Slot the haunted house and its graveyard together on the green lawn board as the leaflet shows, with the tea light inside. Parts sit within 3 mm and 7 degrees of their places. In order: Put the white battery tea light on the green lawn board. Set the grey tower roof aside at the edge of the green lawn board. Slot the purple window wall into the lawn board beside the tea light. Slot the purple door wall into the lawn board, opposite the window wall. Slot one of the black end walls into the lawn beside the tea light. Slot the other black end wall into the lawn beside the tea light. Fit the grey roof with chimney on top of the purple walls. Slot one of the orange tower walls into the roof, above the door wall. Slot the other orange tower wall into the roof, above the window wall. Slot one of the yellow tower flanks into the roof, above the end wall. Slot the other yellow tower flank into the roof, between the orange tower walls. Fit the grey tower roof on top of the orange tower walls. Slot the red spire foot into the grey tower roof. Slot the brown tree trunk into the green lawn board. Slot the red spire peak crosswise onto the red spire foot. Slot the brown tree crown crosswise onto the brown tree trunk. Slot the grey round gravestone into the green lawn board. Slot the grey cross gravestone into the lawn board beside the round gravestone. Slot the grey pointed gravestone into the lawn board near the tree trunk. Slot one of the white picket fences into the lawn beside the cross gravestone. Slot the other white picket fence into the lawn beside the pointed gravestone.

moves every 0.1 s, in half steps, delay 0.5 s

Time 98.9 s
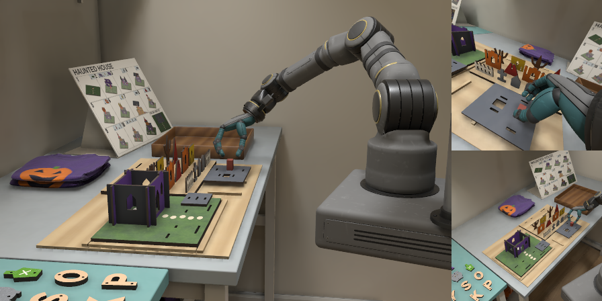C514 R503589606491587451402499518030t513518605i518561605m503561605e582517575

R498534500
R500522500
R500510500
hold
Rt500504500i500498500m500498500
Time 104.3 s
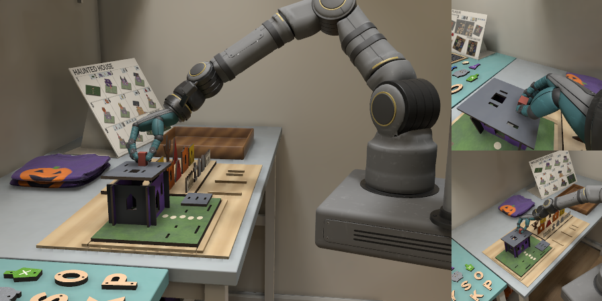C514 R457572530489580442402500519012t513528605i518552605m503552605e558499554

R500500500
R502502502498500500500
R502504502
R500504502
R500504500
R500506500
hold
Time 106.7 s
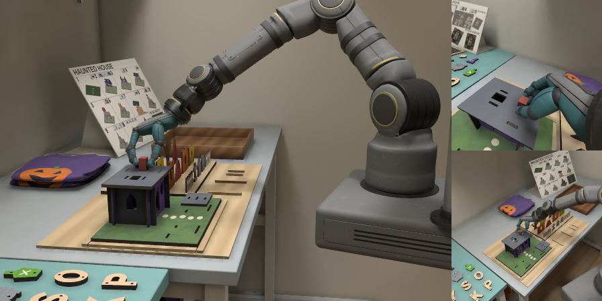C514 R458574530490584447402500519018t513525605i518555605m503555605e557498552

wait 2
R500488508
R502474519502500498500t500505500i500497500m500497500
R507464536509500498500t500507500i500494500m500495500
R511466549515500497500
R516482566525498497500i500495500m500495500
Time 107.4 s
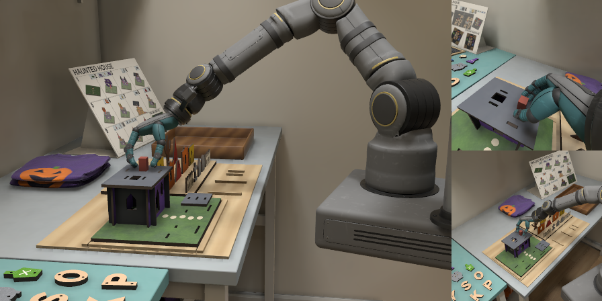C514 R458574530490584447402500519030t513518605i518560605m503561605e557498552

R517502579534498494500t500504499i500497499m500499500
R520516585540498494500t500500499i500499500m500498500
R520520587542498492500
R520518587542498492500t500499500
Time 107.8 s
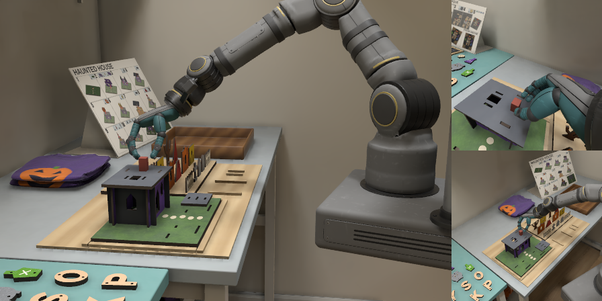C514 R458570534490586449402500519022t513523605i518557606m503558605e558496550

R520520587542498492500
R519524581538498493500
R517530569532498494500
R510534545521500496500
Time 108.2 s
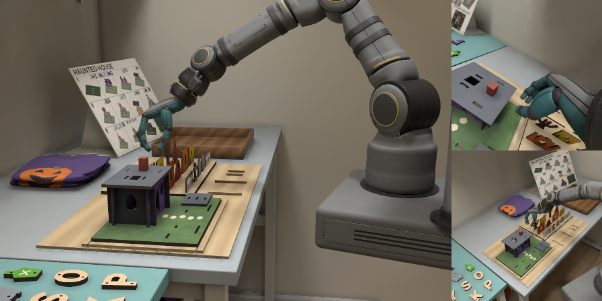C514 R462571549494595469402499518015t513526604i518553605m503555605e560493547

R506534522
R501524504
hold
hold
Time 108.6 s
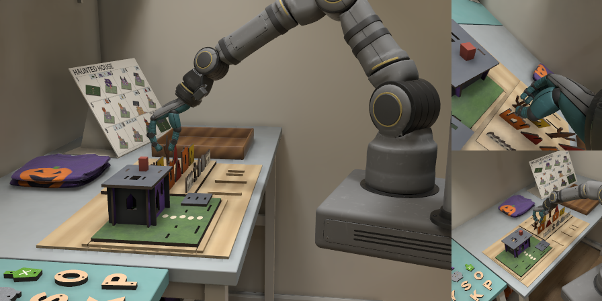C514 R465575565499600493401500516016t513525604i518554606m503554605e558492544

hold
R500514500
R502528500
R502538502
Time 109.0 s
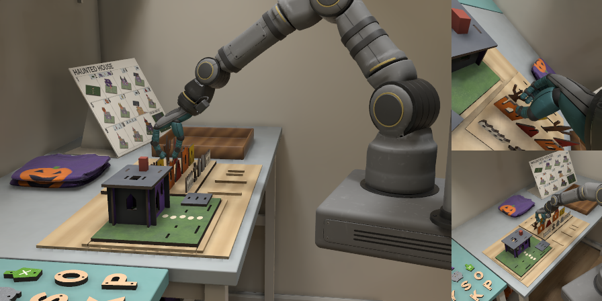C514 R466581569500600500401500516016t513525604i518554606m503554605e556494545

R500536502
R500524500
R500510500
hold
Rt500502500i500496500m500497500
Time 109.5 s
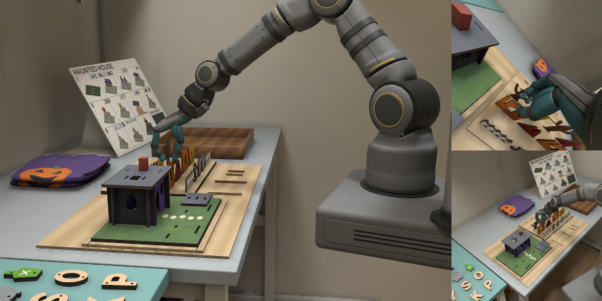C514 R467583569500600500401500516016t513525604i518554606m503554605e555495545

Rt500504500i500494500m500495500
Ri500494500
Rt500504500i500494500m500495500
Rt500504500i500494500m500495500
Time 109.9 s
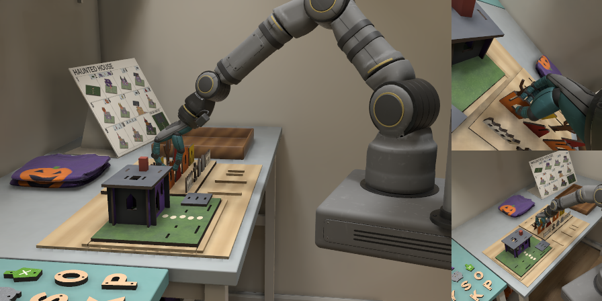C514 R467588569500600500401500516016t513525604i518554606m503554605e554497547

Ri500494499m500495500
Rt500504500i500495499m500495500
Rt500502500m500500499
Rt501506498i499495498m500500499
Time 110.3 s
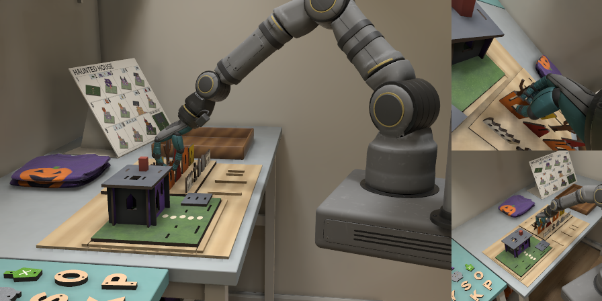C514 R467588569500600500401500516009t513528604i518549606m503550605e554497547

hold
R500498500t501508497i499494498m501497499
R500490500
R500478500
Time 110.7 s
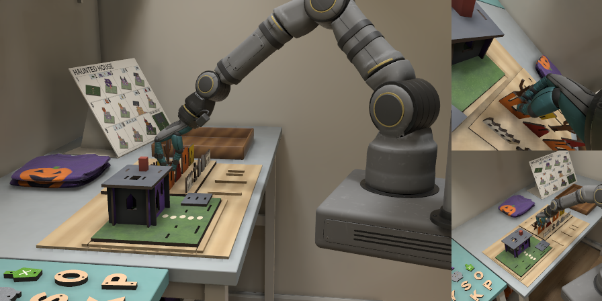C514 R467588569500600500401500516002t513530605i518544606m503545606e554497547

R500472500
R502472500
R500480502
hold
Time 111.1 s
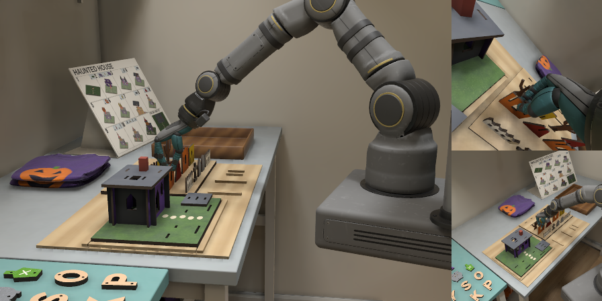C514 R467588569500600500401500516001t513531604i517544606m503545605e554497547

hold
hold
R502484500
R500468498
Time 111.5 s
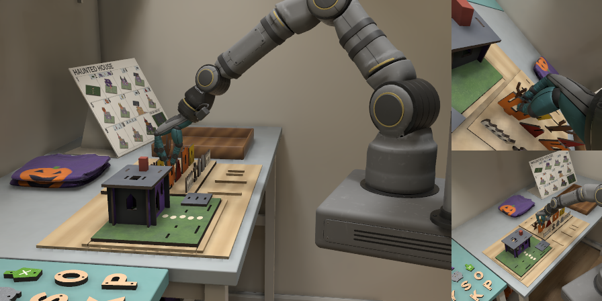C514 R467584569500600500401500516000t513531604i517543606m504545605e555495545

R499444494
R497426483
R493414464500500498500
R489412443499502496500
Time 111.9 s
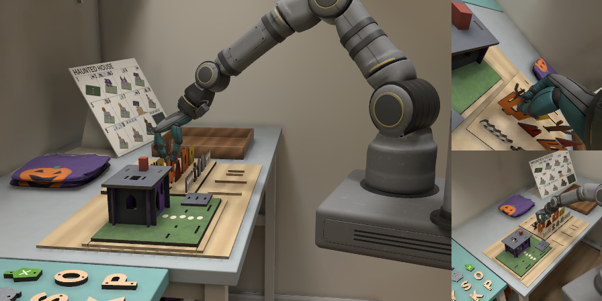C514 R466582569500600500401500516000t513531604i517543606m504545605e556495545

R485424422499502494500
R484438405497504493500
R481452397498504491500
R480460392498504491500
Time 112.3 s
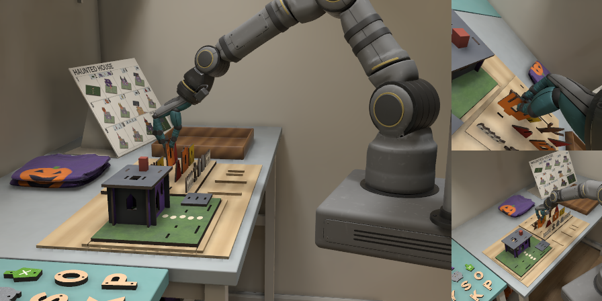C514 R466572567500600500401500516000t513531604i517543606m504545605e558491542

R479464390498504491500
R479464390498504491500
R479466390497504493500
R480472394497504493500
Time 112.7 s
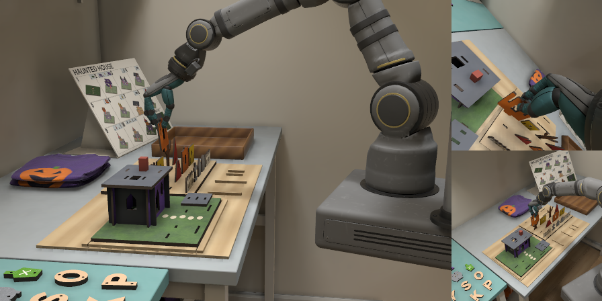C514 R464558552503600499402504518000t513531604i517543606m504545605e560487532

R485506411
R488542435499502496500
R495564464
R499562485
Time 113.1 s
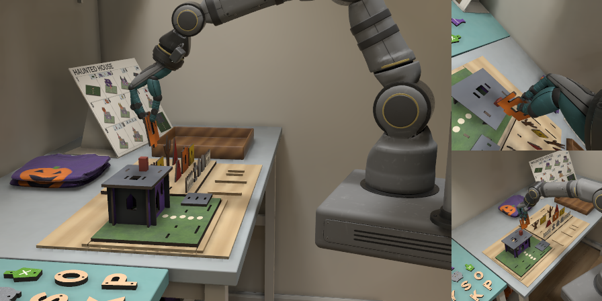C514 R460551531509600498403509520000t513531604i517543606m504545605e558486525

R498548500
R498532502
R498516502
hold
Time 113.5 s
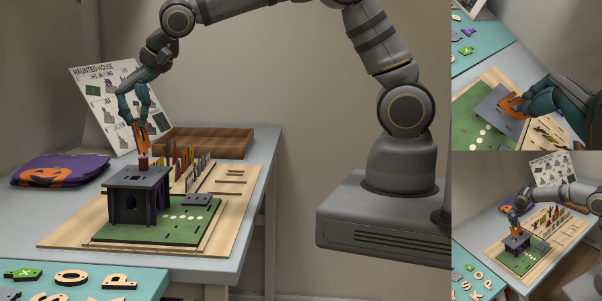C514 R457554516512599497403513522000t513531604i517543606m504545605e554487520

hold
hold
hold
R500500502
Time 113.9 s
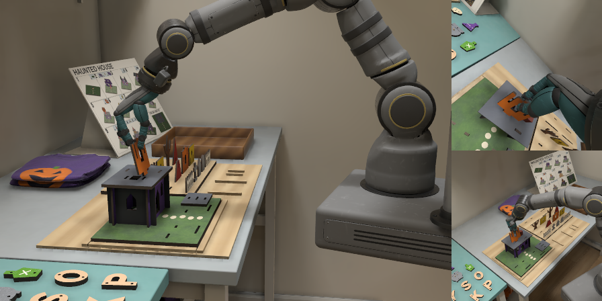C514 R456562515512599496403513522000t513531604i517543606m504545605e551489520

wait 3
R502500502500500502500
R502500502501500504500
R502502502501500504500
R500502502
hold
R499504504
R497502504
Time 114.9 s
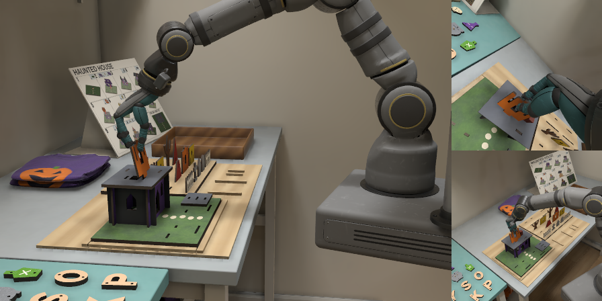C514 R456563515512599496403512522000t513531604i517543606m504545605e551489520

R495502503
R493500503
hold
R498502502
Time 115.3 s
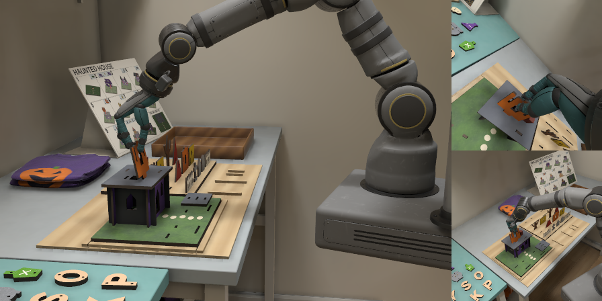C514 R456564515510599497403510522000t513531604i517543606m504545605e552489520

R500504502
hold
hold
Rt502507498i500495498
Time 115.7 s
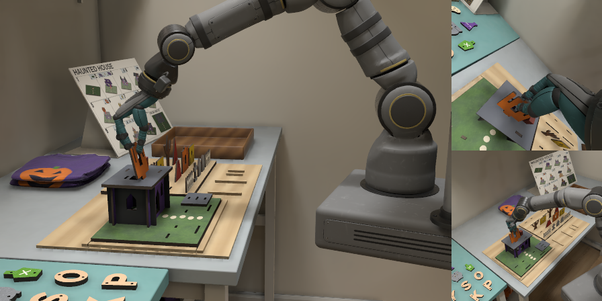C514 R456564515510599497403511522000t513531604i517544606m504545605e551489520

hold
hold
R508498500502500513500
R516498499505500525500
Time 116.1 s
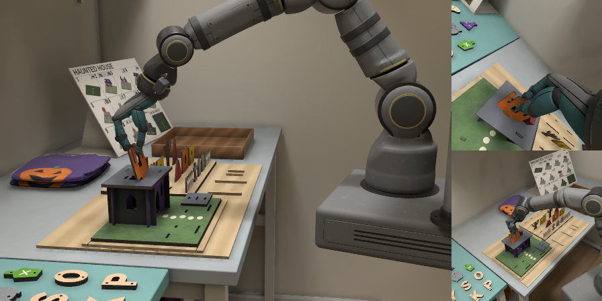C514 R455565515510599497403511522000t513531604i517544606m504545605e550490520

R521500498506500532500
R519502496504500529500
R515504499504500523500
R513504498503500517500
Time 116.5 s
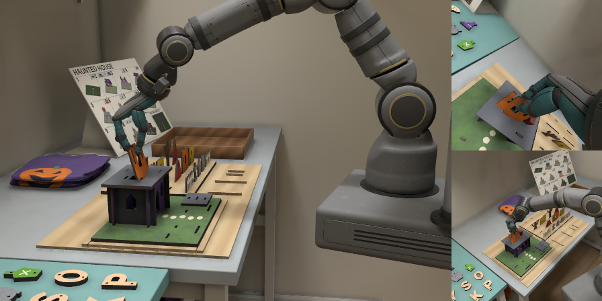C514 R455565515510599497403510522000t513531604i518544606m504545605e550490520

R508504500502500511500
R504504501t501505499i500496499
Rt500502500i500499500m500499500
Rt500499500i500501500m500501500
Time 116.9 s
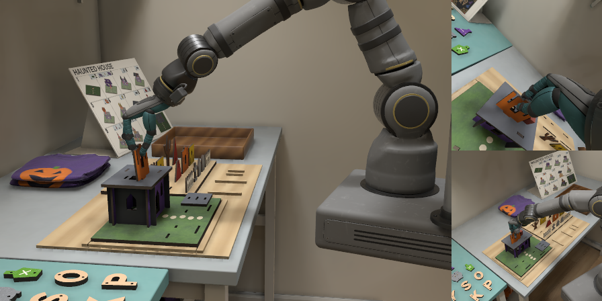C514 R458565515491600501403491522000t513531604i518544606m504545605e557486516

Rt500499500i500502500m500502500
Rt500498500i500502500m500502500
Rt500498500i500506501m500503500
Rt500495499i500510500m500506500
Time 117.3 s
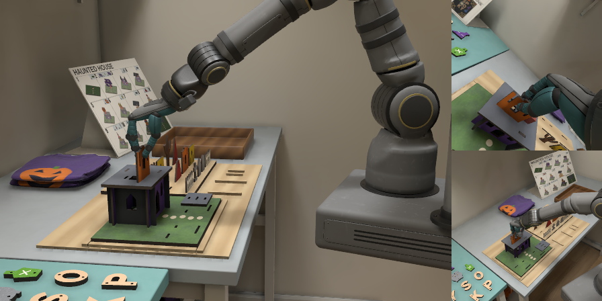C514 R459566515485599502404485522000t513531604i518544606m504545605e560484513

Rt500494499i500514499m500506500
Rt500496500i500510499
Rt500499500i500504499
Ri500499500
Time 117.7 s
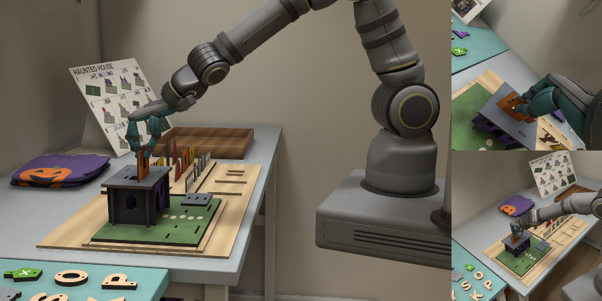C514 R459566515485599502404485522004t513529605i518544606m504547605e560484513

hold
hold
R504486501
R506468501
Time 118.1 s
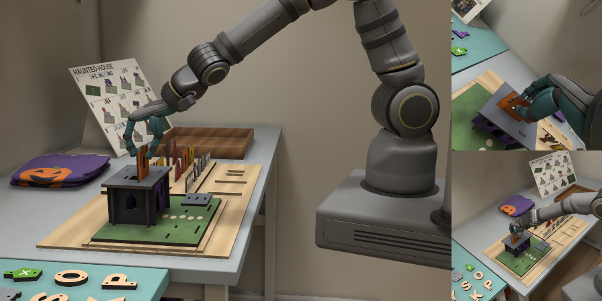C514 R459566515485599502404485522018t513524604i518555605m504553605e560484513

R507448507
R506438520
R509456551498498500500
R512482584496498501500
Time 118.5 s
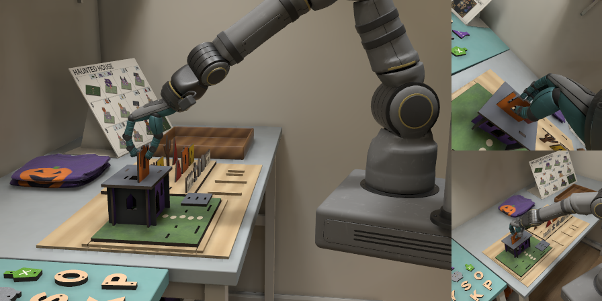C514 R459566515485599502404485522016t513525604i518554605m504553605e560484513

R516506609494496501500
R516520617494496501500
R516526619496496501500
R516528619495496503500
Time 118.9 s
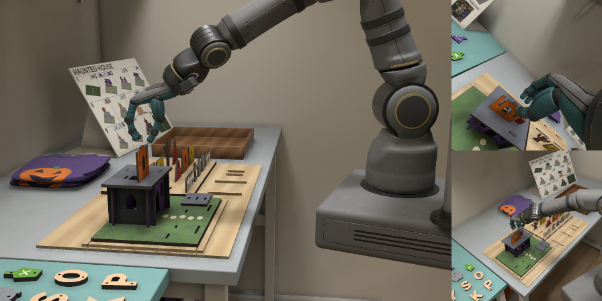C514 R460557517485599502404485522016t513525604i518553605m504553605e564483515

R518528620495496503500e505520589
R518526620493498503500e510526598
R518526620493498503500
R516526619495498503500
